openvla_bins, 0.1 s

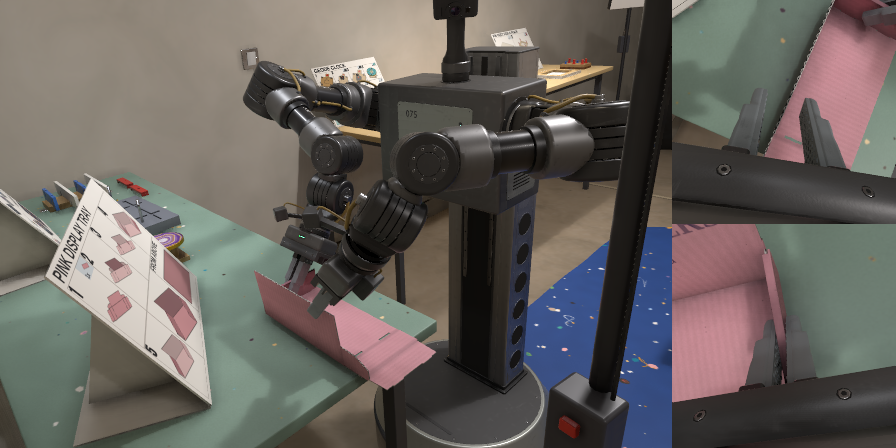R -91 131 986, -38 92 -4, -66 -25 71, 6. L -19 121 764, -42 63 66, 57 -38 73, 30. Base. Camera 533, -9 -91 -40

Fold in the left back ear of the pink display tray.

128 128 128 128 128 128 12 132 133 123 127 115 122 63 128 128 128
